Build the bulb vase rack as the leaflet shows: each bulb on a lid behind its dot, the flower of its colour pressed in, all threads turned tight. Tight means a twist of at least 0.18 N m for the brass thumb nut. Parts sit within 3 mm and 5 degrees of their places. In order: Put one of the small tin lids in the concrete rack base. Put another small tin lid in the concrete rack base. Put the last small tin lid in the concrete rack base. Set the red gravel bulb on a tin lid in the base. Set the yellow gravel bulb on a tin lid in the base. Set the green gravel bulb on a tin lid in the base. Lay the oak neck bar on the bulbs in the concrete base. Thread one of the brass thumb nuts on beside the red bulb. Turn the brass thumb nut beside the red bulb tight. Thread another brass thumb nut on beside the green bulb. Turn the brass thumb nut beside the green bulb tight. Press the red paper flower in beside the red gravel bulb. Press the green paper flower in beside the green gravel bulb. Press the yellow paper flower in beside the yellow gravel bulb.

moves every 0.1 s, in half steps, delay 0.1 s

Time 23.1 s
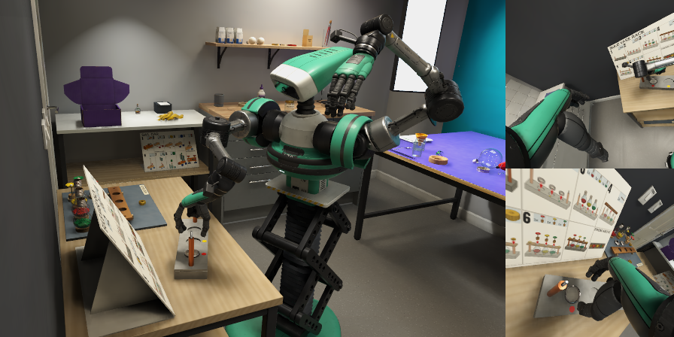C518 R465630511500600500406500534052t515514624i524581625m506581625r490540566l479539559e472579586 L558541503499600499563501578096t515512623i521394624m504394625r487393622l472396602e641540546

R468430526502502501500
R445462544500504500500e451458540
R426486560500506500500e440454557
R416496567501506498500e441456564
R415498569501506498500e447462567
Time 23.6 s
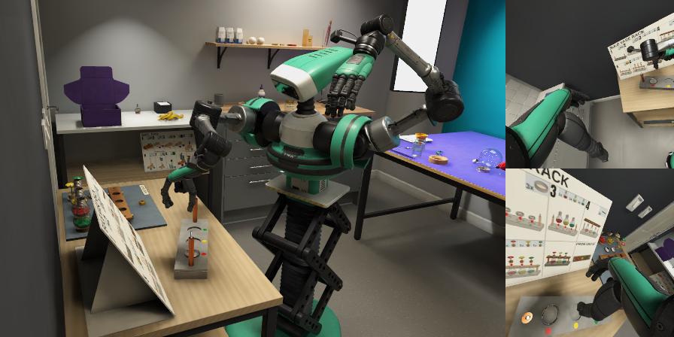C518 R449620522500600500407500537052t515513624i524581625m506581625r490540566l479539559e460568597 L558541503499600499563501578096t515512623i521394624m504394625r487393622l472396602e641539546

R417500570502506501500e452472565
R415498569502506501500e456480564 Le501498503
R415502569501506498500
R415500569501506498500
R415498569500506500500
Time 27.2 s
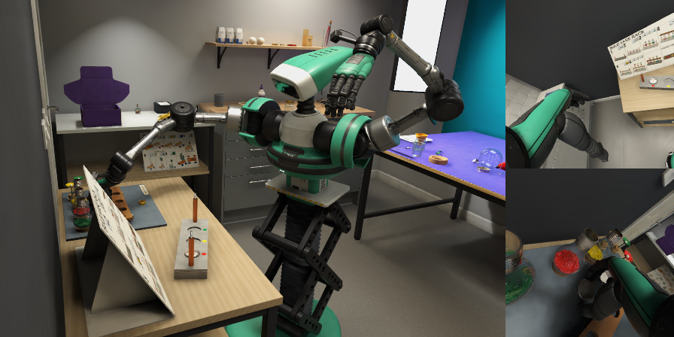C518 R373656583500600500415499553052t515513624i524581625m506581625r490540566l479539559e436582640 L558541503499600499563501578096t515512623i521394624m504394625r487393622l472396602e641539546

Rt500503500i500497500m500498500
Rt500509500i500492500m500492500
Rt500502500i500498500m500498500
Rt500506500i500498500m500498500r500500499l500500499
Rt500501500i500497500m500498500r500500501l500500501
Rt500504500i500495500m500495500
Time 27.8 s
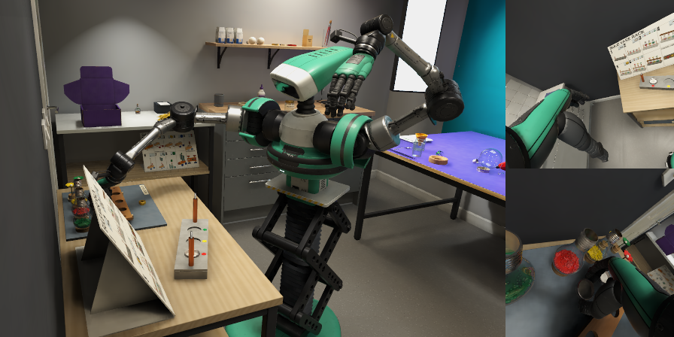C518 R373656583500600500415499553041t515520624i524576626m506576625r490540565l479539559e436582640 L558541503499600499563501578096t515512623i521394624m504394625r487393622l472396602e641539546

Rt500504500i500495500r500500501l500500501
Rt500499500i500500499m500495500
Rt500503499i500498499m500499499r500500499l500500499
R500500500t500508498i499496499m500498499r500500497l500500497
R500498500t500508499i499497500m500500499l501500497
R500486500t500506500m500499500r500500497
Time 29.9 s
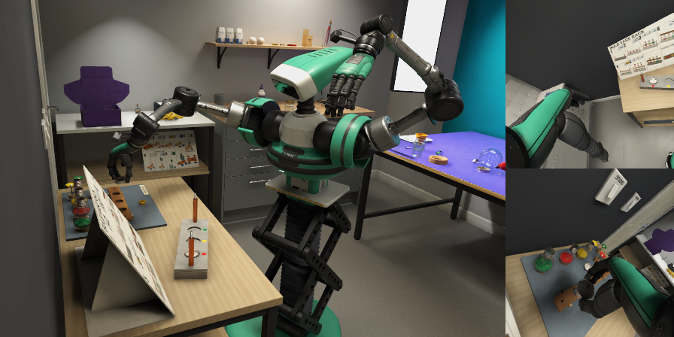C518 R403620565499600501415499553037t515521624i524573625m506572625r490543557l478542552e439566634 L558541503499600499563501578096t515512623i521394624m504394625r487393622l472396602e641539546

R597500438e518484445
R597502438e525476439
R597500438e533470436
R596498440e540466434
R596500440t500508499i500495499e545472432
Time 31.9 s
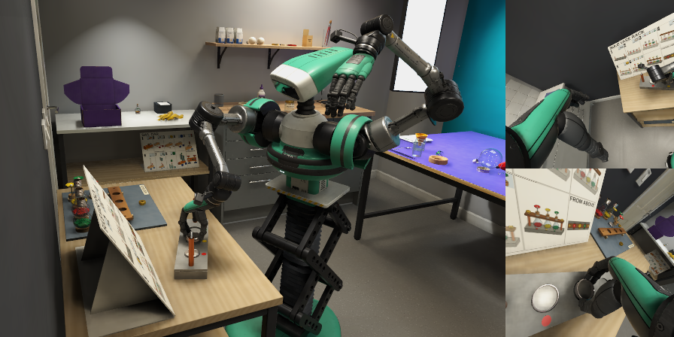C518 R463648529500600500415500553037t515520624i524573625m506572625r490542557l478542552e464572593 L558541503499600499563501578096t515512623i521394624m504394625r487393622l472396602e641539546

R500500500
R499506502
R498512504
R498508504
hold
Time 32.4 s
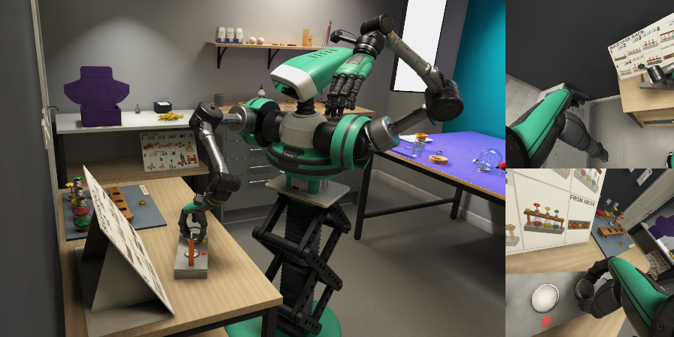C518 R463650530500600500415500553037t515521624i524573625m506573625r490542558l479541552e464573593 L558541503499600499563501578096t515512623i521394624m504394625r487393622l472396602e641539546

R499500502
hold
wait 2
R502504501
R502510501
hold
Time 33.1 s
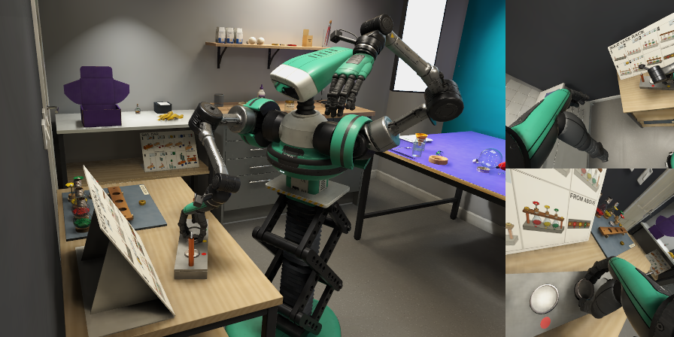C518 R463650530500600500415500553037t515521624i524573625m506573625r490542558l479541552e464573593 L558541503499600499563501578096t515512623i521394624m504394625r487393622l472396602e641539546

hold
R500502500
hold
Rt501505500
Rt500502500i500499500m500499500
Rt500499500i500501500m500501500
Rt500498500i500501500m500502500
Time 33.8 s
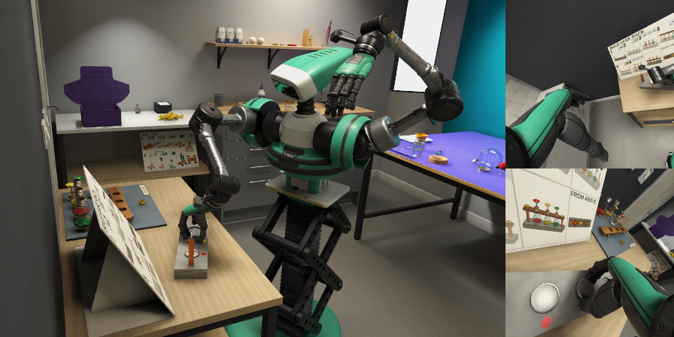C518 R463651530500600500415500553038t515521624i524574625m506573625r490542558l479541552e464573593 L558541503499600499563501578096t515512623i521394624m504394625r487393622l472396602e641539546

Rt500497500i500502500m500502500
Rt500497500i500502500m500503500
Rt500494500i500504500m500506500r500500501l500500501
Rt500493500m500506500r500498503
Rt500493500m500505500r500497504l501497503
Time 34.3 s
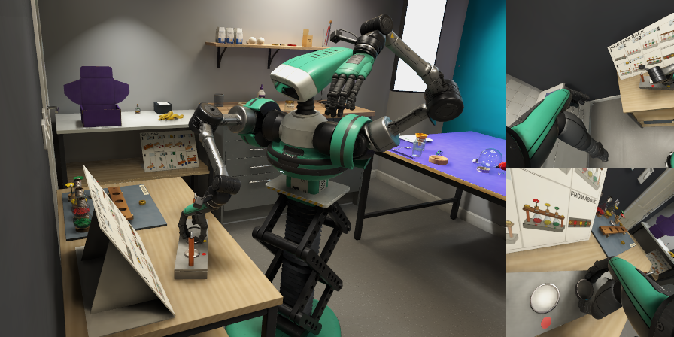C518 R463651530500600500415500553045t515517624i524578625m506578625r490542559l478541553e464573593 L558541503499600499563501578096t515512623i521394624m504394625r487393622l472396602e641539546

Rt500495500m500503500r500498504l501497504
Ri499501500
Ri499502500r500500502
Rr500500502l500500502
Rt500499500m501500500
Rt500501500r500501502l500501502
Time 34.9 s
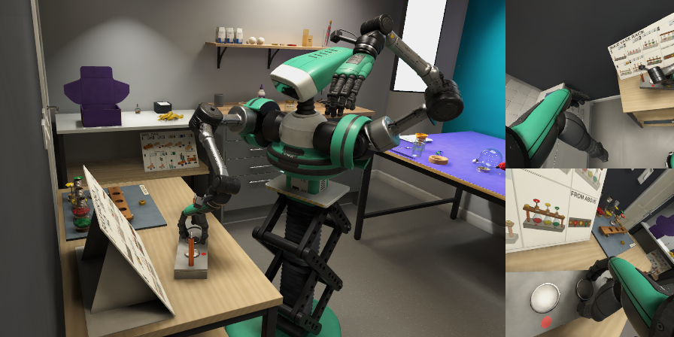C518 R463651530500600500415500553053t515512624i523580625m506581625r490539565l479538558e464573593 L558541503499600499563501578096t515512623i521394624m504394625r487393622l472396602e641539546

R499498502t500503500i500499500m500499500
R493480506
R484462513t500501500i501500500
R457468530500498500500t500499500i501501500m500501500
R432486550500494500500t500498500i500502500m500501500
R417496561500494500500
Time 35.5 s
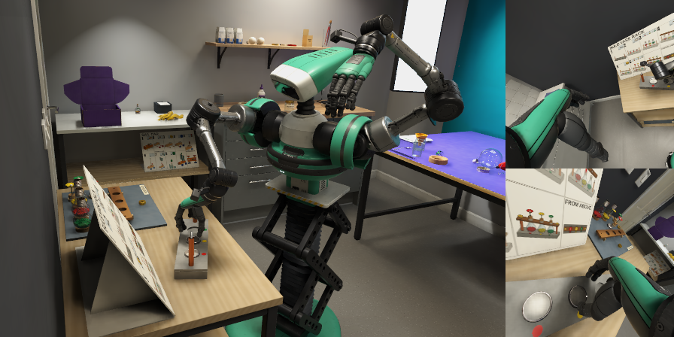C518 R457646534500600500414500552051t515514624i524580625m506581625r490540566l479539559e457569600 L559541503499600499563501578096t515512623i521394624m504394625r487393622l472396602e641539546

R413498564500494500500
R413496566500496500500
R414496566500496500500
R413496564500494500500
R413498564502494501500
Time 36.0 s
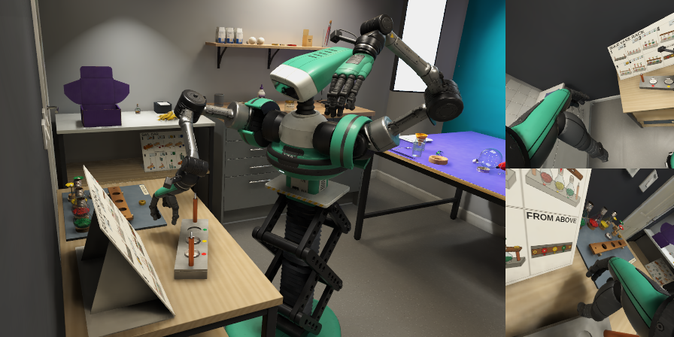C518 R433645551500600500412500547053t515513624i523581625m506581625r490540566l479539559e444566619 L558541503499600499563501578096t515512623i521394624m504394625r487393622l472396602e641539546

R413498566502494501500
R413498566500494500500e474512574
R413496564500496500500e476522574
R413496564499496502500e483520569
R413498564499494502500e487524568 Le498500499
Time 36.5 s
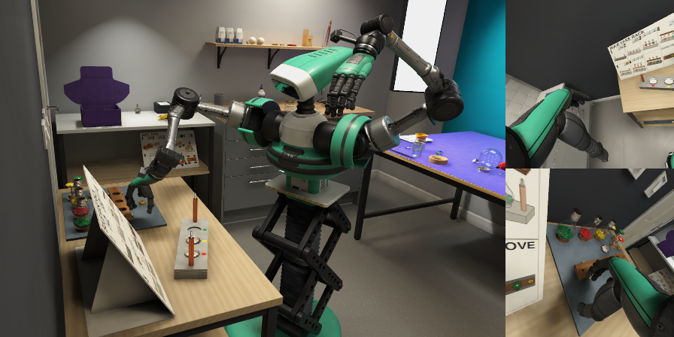C518 R409644567501600500410500543053t515513624i523581625m506581625r490540566l479539559e438569639 L558541503499600499563501578096t515512623i521394624m504394625r487393622l472396602e641539546

R413496566500494500500e491522563
R413498566500494500500
R413496566
R413496564501496503500
R416496563501494503500e500522537
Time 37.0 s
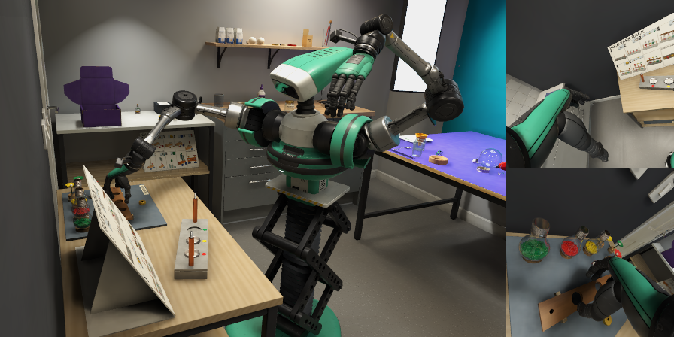C518 R385644584501600500408501538053t515513624i523581625m506581625r490540566l479539559e436573653 L558541503499600499563501578096t515512623i521394624m504394625r487393622l472396602e641539546

R422498559500494500500
R429502553500496500500
R448512537499498502500
R472524521499498502500
R491518507
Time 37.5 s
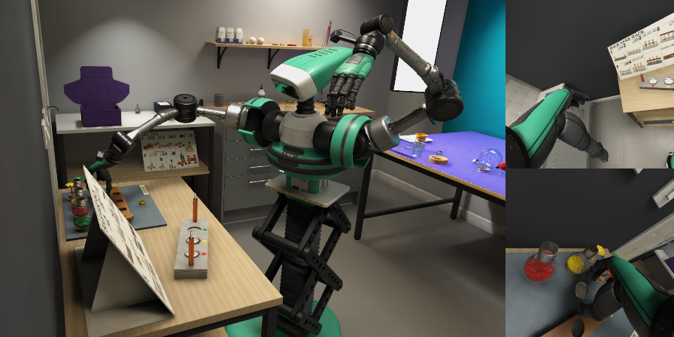C518 R366645596501600500406500534053t515513624i523581625m506581625r490540566l479539559e436577658 L558541503499600499563501578096t515512623i521394624m504394625r487393622l472396602e641539546

R497506501
hold
hold
hold
hold
R501510507
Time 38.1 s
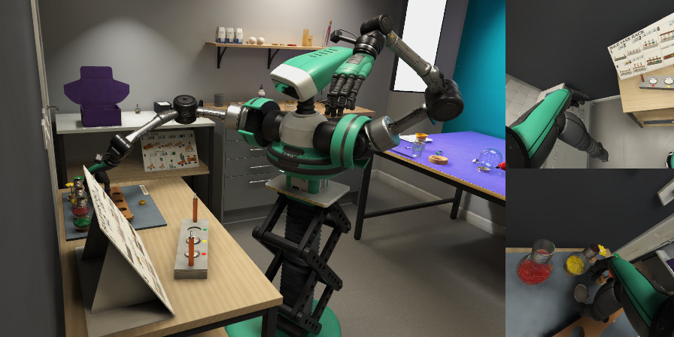C518 R366647597500600500406500534053t515513624i523581625m506581625r490540566l479539559e436578658 L558541503499600499563501578096t515512623i521394624m504394625r487393622l472396602e641539546

R503522514
R503532514
R501534509
R498530504
R500522500
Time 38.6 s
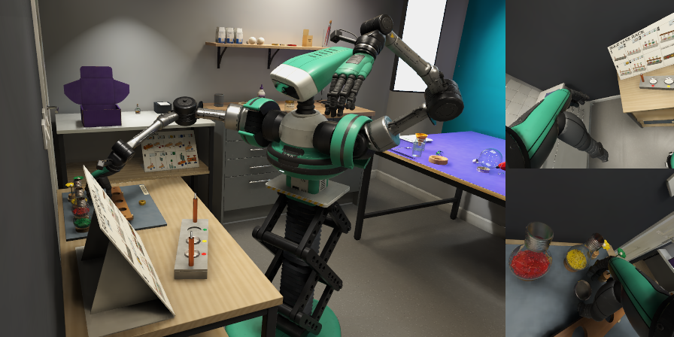C518 R366654599500600500406500534053t515513624i523581625m506581625r490540566l479539559e436580658 L558541503499600499563501578096t515512623i521394624m504394625r487393622l472396602e641539546

R500512500
hold
hold
hold
Rt500506500i500494500m500495500
Rt500511500i500489500m500489500
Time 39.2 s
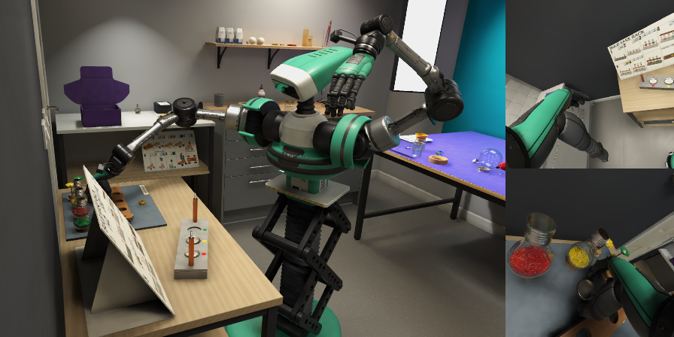C518 R366656599500600500406500534051t515514624i523580625m506580625r490540566l479539559e436581658 L558541503499600499563501578096t515512623i521394624m504394625r487393622l472396602e641539546

Rt500503500i500499500m500499500
Rt500507499i500498499m500498499r500500498l500500498
Rt501508499i500497499m500498499r500500497
Rl501500497
Rm500496500r500500497
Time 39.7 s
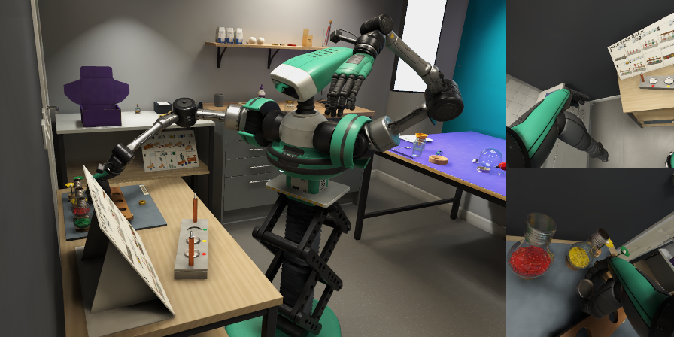C518 R366656599500600500406500534037t515522624i524574625m506574625r490540563l479539557e436581658 L558541503499600499563501578096t515512623i521394624m504394625r487393622l472396602e641539546

Rt500507499i499496500r500500497l501501497
R500492500
R500480500i499495500m500496499r500500497l500500498
R503466497l500500498
R509456495500498500500r499501497
R525456486500490500500
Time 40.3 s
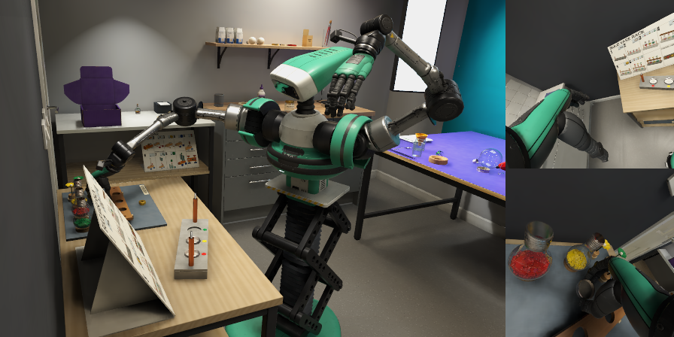C518 R366651599500600500406500534037t515522624i523574625m506574625r491540559l479540553e436579660 L558541503499600499563501578096t515512623i521394624m504394625r487393622l472396602e641539546

R548466472500478500500t501508499i500496499l500501499
R567472463500470500500
R577474456501464498500r500501499l500501499
R582474454501462498500e505490524
R584474452500462500500e506488518
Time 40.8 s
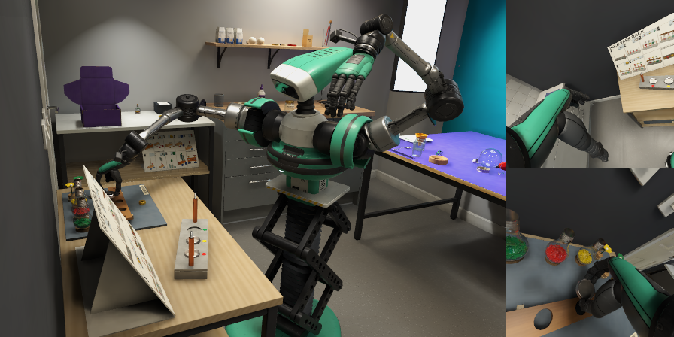C518 R382642591500600500401500510037t515522624i524574625m506574625r490541557l478541552e437577667 L558541503499600499563501578096t515512623i521394624m504394625r487393622l472396602e641539546

R585474451500462500500r500501499l500501499
R583474452499462497500
R584476452499462497500
R584474452501462498500
R583472452501464498500
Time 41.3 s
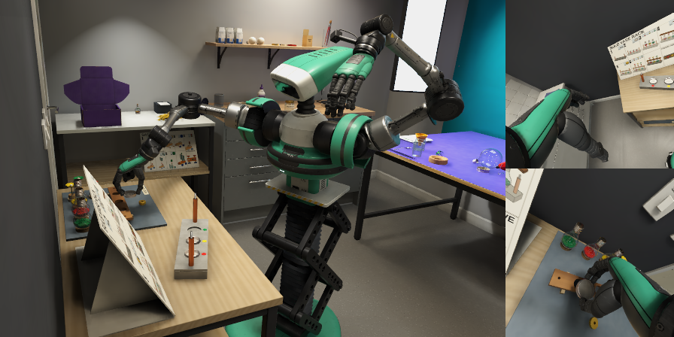C518 R405635579499600500403499475037t515522624i524574625m506574625r490542556l478542551e438575669 L558541503499600499563501578096t515512623i521394624m504394625r487393622l472396602e641539546

R583474450501464498500
R585474451498462499500e500480485
R584474452498462499500e499480482
R584474454501462498500e497484475
R582474454501462498500e497484471
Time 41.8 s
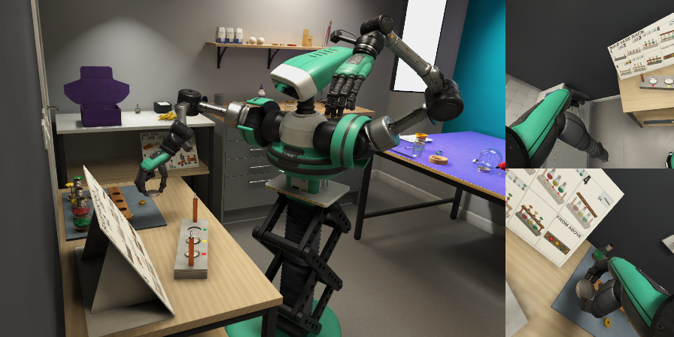C518 R428628566499600500417499444037t515522624i524574625m506574625r490542556l478542551e438571665 L558541503499600499563501578096t515512623i521394624m504394625r487393622l472396602e641539546

R583474452499462497500e498480469
R583472452498462499500
R584474452500464500500
R584474452501464498500
R574488457499466497500
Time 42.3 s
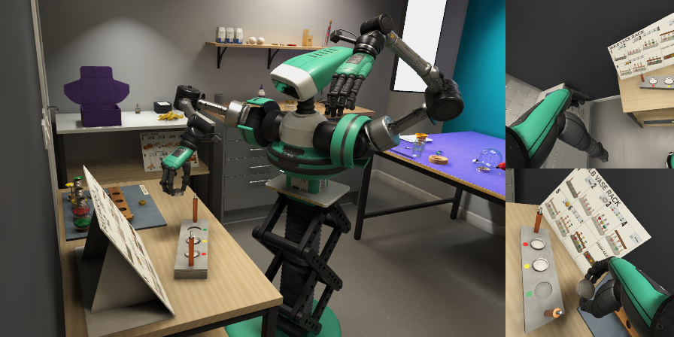C518 R450622554499600501441500419037t515522624i524574625m506574625r490542556l478542551e438565654 L558541503499600499563501578096t515512623i521394624m504394625r487393622l472396602e641539546

R559512466498472499500
R539546479500482500500e498506469
R516578492e494520478
R503590499e492526488
R499584502
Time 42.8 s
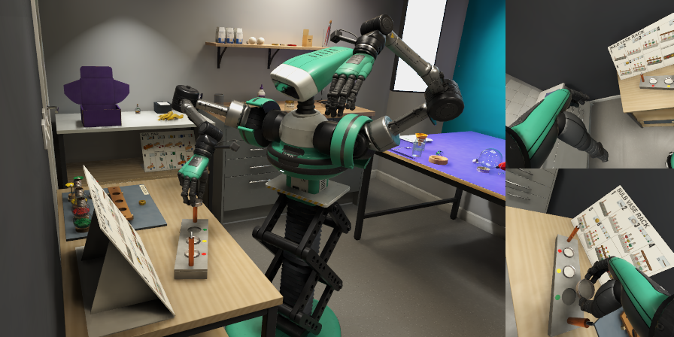C518 R462632548499600501456501410037t515522624i524574625m506574625r490542556l478542551e437568646 L558541503499600499563501578096t515512623i521394624m504394625r487393622l472396602e641539546

R499572502498500499500
R500556500
R501538503
hold
R500502500
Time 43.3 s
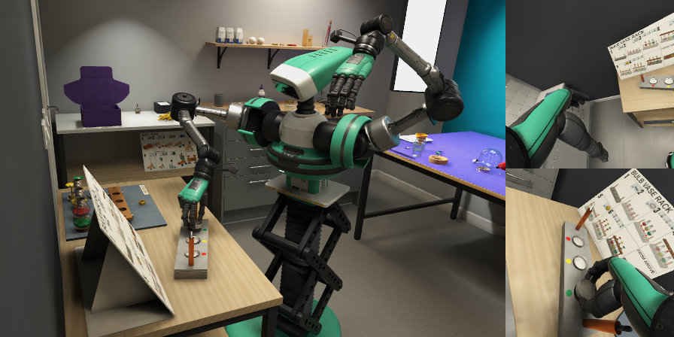C518 R462648548500600500457500410037t515522624i524574625m506574625r490542556l478542551e436574644 L558541503499600499563501578096t515512623i521394624m504394625r487393622l472396602e641539546

hold
hold
R495506502
R492514503
R492512503
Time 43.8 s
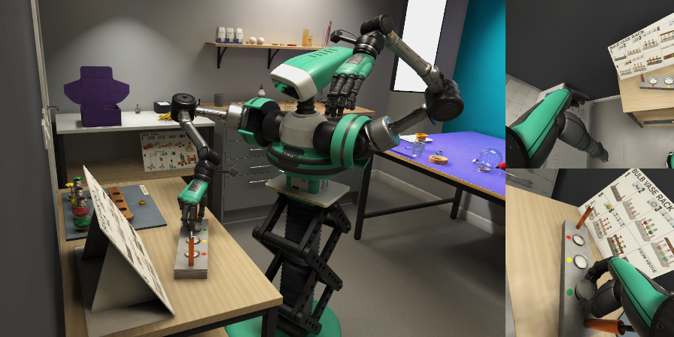C518 R461649549500600500457500410037t515522624i524574625m506574625r490542556l478542551e436574644 L558541503499600499563501578096t515512623i521394624m504394625r487393622l472396602e641539546

hold
R500498500
Rt502508498r500501500
hold
hold
R502504501
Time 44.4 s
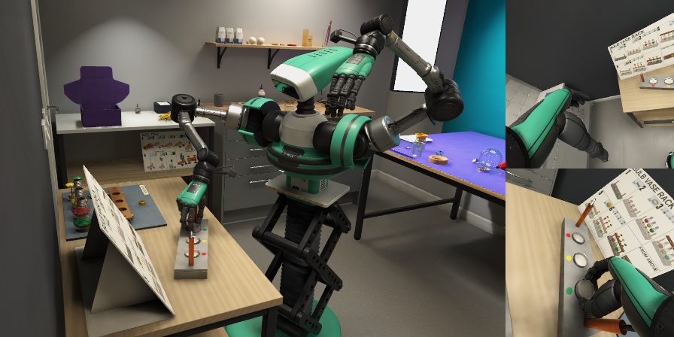C518 R460649549500600500456500410037t516522624i524574625m506574625r490543556l478542551e436575645 L558541503499600499563501578096t515512623i521394624m504394625r487393622l472396602e641539546

R502510501
hold
hold
hold
Rt500504500i499498500m500498500
Rt500499500i500499500m500499500
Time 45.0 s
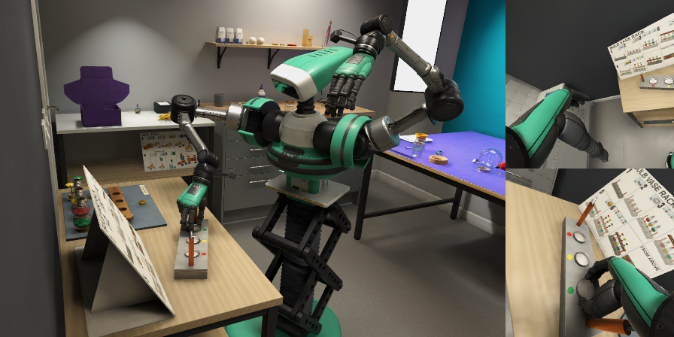C518 R461651549500600500456500410037t516522624i524574625m506574625r490543556l478542551e436575644 L558541503499600499563501578096t515512623i521394624m504394625r487393622l472396602e641539546

Ri500501500m500501500
Rt500499500i500502500m500502500
Rt500499500i500503500m500503500
Rt500497500i500503500m500503500
Rt500497500i500504500m500503500
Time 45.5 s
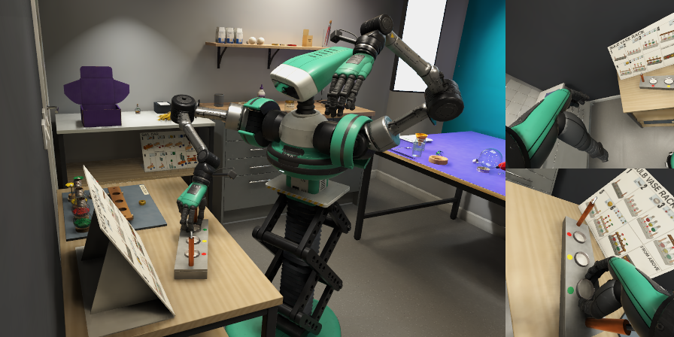C518 R461651549500600500456500410042t516520624i524576625m506576625r490543556l478542551e436575644 L558541503499600499563501578096t515512623i521394624m504394625r487393622l472396602e641539546

hold
Ri500501500
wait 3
R500472500t499504500i500495500m500495500r500497510l501497509
R500440500
R500416500i500495500m500495500
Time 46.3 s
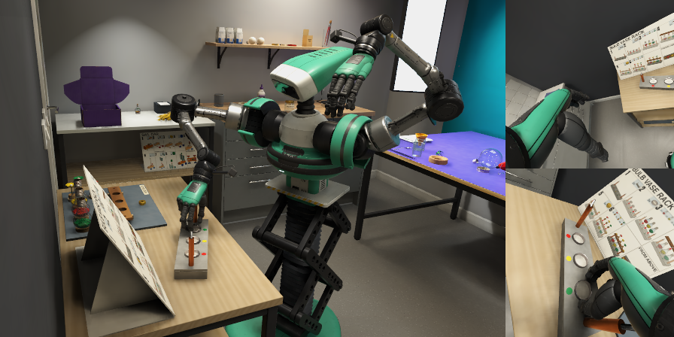C518 R461645549500600500457500410041t515520624i524576625m506575625r490540564l479539557e436573646 L558541503499600499563501578096t515512623i521394624m504394625r487393622l472396602e641539546

R500408500t500502500i500499500m500499500e508458518
R491408501500502500500t501507499i500497499m500497499r500500498l500501498
R477416504500506500500t501500500i500499500m500499500r499500500l500501500
R448444511503518499500t500503500i500497500m500497500r500500499l500500499
R421474519503530499500t500497501i500500501m500501501r500500501l500500501
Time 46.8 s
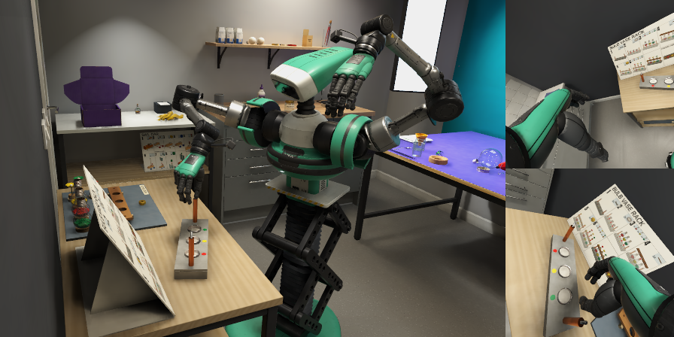C518 R455623550500600500451500413034t515523624i524572625m506572625r490540565l479540559e437566651 L558541503499600499563501578096t515512623i521394624m504394625r487393622l472396602e641539546

R402492523500536500500
R398496523499538502500i500501500r500500501
R397498525499538502500e501502518
R398498523500538500500
R398496523502538501500
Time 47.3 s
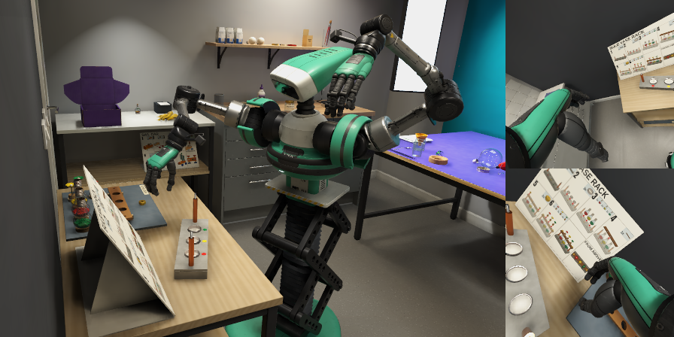C518 R428622555501600500424500434036t515522625i524573625m506573626r490540566l478540559e437567657 L558541503499600499563501578096t515512623i521394624m504394625r487393622l472396602e641539546

R398498523502536501500
R398498523501536503500
R398498523499538502500
R398496523499538502500
R398496523501536503500e499496476
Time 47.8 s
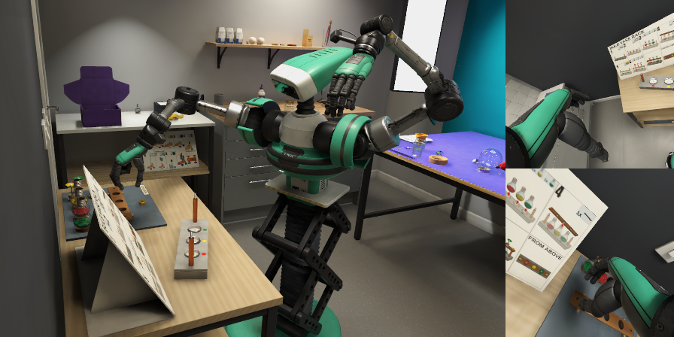C518 R400622560501600500407501464036t515522625i524573625m506573626r490540566l478540559e437568654 L558541503499600499563501578096t515512623i521394624m504394625r487393622l472396602e641539546

R398496523501536503500e499492465
R398496523499538502500
R398498523499538502500
R400498524501536503500
R407496520501534503500
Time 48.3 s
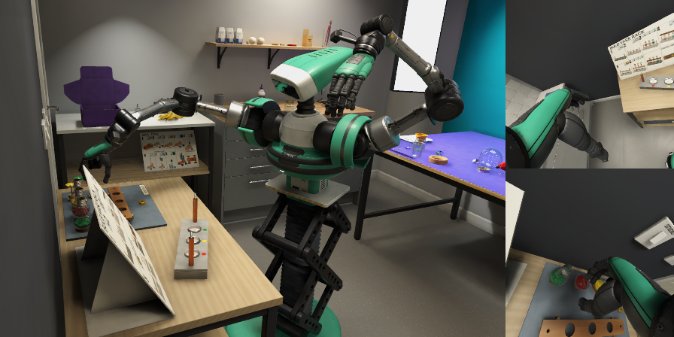C518 R373621566501600500400501497036t515522625i524573625m506573626r490540566l478540559e437568643 L558541503499600499563501578096t515512623i521394624m504394625r487393622l472396602e641539546

R418498516501530503500
R446514510501520503500
R472530506499510502500
R488524502499504502500
hold
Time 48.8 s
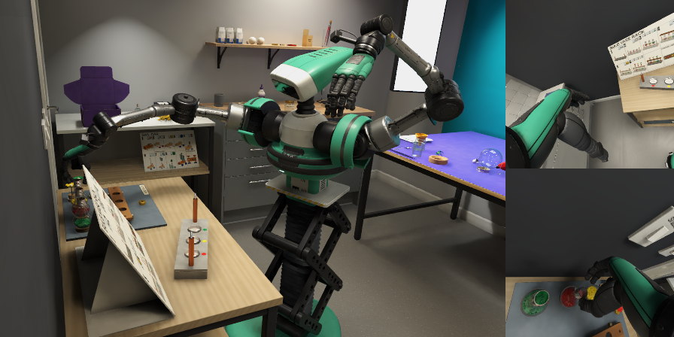C518 R360625568501600500401501514036t515522625i524573625m506573626r490540566l478540559e438573632 L558541503499600499563501578096t515512623i521394624m504394625r487393622l472396602e641539546

hold
hold
R501510507
R502522516
R500530515
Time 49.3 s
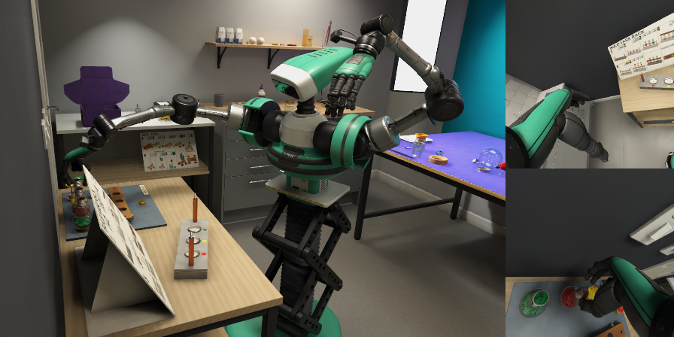C518 R360627570500600500401500513036t515522625i524573625m506573626r490540566l478540559e438573634 L558541503499600499563501578096t515512623i521394624m504394625r487393622l472396602e641539546

R501532509
R502530501
R501524498
R500512500
hold
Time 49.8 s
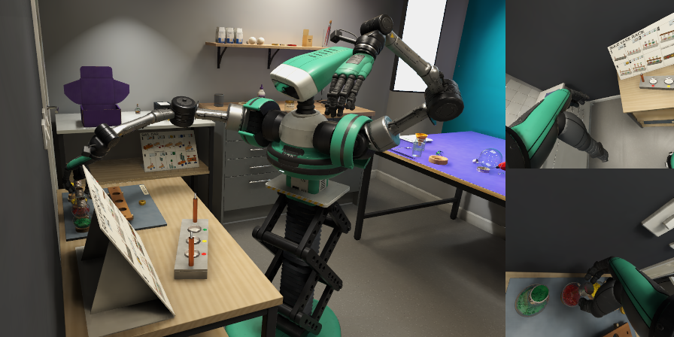C518 R360634571500600500401500514036t515522625i524573625m506573626r490540566l478540559e437576635 L558541503499600499563501578096t515512623i521394624m504394625r487393622l472396602e641539546

hold
hold
Rt500504500i500497500m500496500
Rt500509500i500492500m500491500
Rt500506500i500489500
Rt500505500i500495500m500494500
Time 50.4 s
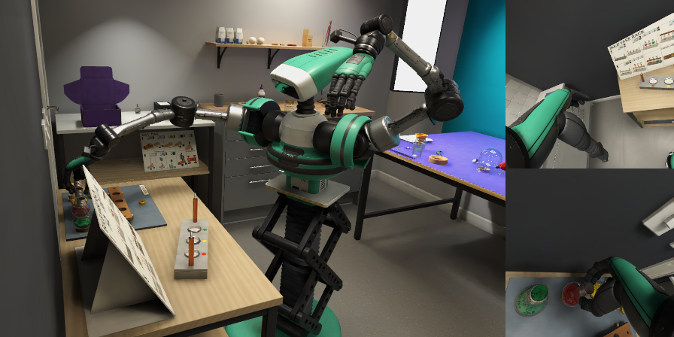C518 R360634571500600500401500514025t515527625i524567625m506567626r490540566l478540559e437576635 L558541503499600499563501578096t515512623i521394624m504394625r487393622l472396602e641539546

Rt500500499i499500500m500499500
Rt500506498i499500499m500498498r500500499
Rt500510498i499497499m500496498r500500497l501500498
Rt500508498m500497498
R500496500i500496499r500500497l501500497
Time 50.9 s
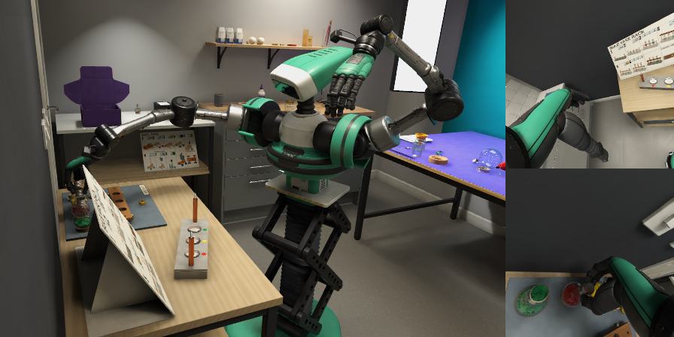C518 R360634571500600500401500514020t515530624i523565625m506564625r490540564l479540558e437576635 L558541503499600499563501578096t515512623i521394624m504394625r487393622l472396602e641539546

R500484500m500496499r500500497
R500468500t500506499l500500498
R503452499r500500497l500500498
R507442499
R527446492500496500500t501508498i499496499r500501497l500501498
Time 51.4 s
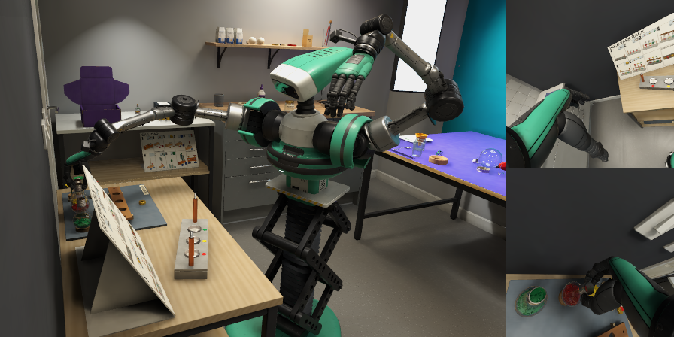C518 R360627571500600500401500514020t515529624i524565625m506564625r490540560l479540555e437572636 L558541503499600499563501578096t515512623i521394624m504394625r487393622l472396602e641539546

R550458484500490500500t501510497i499495499m500495498l500501498
R578476474500486500500r500501498l500501498
R599492469500482500500t500510497i500494499m500494498r500501498l500501498e501478539
R609500467501480498500
R610500465501480498500r499501499
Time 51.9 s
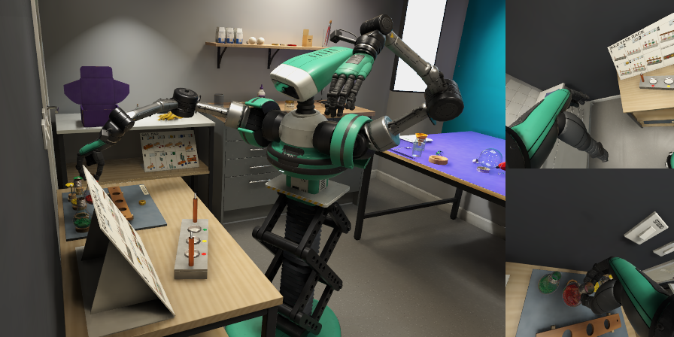C518 R379619565499600500400499502019t515530624i524564625m507564625r490541557l478541552e437566645 L558541503499600499563501578096t515512623i521394624m504394625r487393622l472396602e641539546

R610500463501480498500
R608500462501480498500
R607500460501480498500t501511497r500502499
R605500455499480497500e505484483
R599500448501482498500
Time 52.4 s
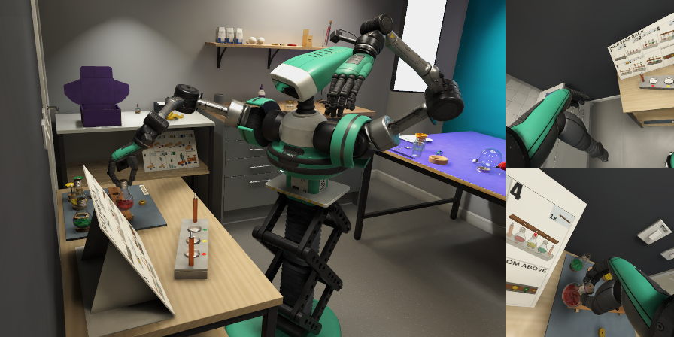C518 R408619556499600500401499484019t515530624i524564625m507564625r490543556l478542551e438564645 L558541503499600499563501578096t515512623i521394624m504394625r487393622l472396602e641539546

R594500444501482498500
R591500436501480498500
R587500430500480500500
R582500426498480499500
R582498421499480497500
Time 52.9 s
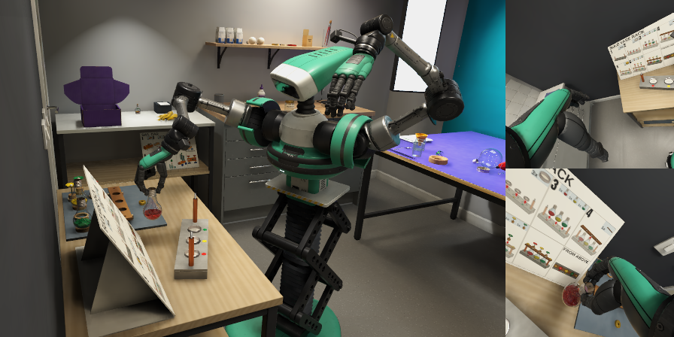C518 R433620540499600501406499467019t515530624i524564625m507564625r490543555l478542551e441561631 L558541503499600499563501578096t515512623i521394624m504394625r487393622l472396602e641539546

R580498420501480498500e529490425
R578498420500480500500
R578500420498482499500
R575500423498482499500
R563504435497484501500
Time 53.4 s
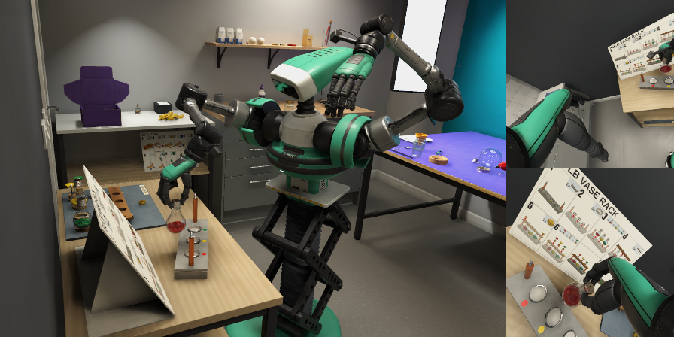C518 R455620519500600501413501451019t515530624i524564625m507564625r490543555l478542551e451561611 L558541503499600499563501578096t515512623i521394624m504394625r487393622l472396602e641539546

R549510449497486501500t502511497
R529526471
R511534489
R500526500500500500500
hold
